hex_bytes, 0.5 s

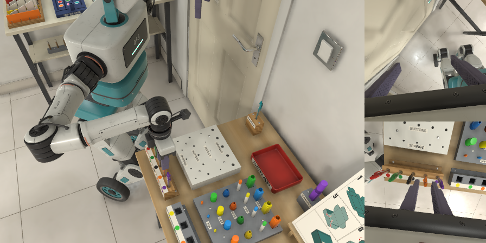R -64 872 524, 0 100 0, 38 0 -93, 30. L 87 703 1181, 0 100 0, -32 0 -95, 128. Base. Camera 988, 0 78 62, 100 0 0

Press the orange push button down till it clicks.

7F980446F800800800C36800800800800800800000800800800
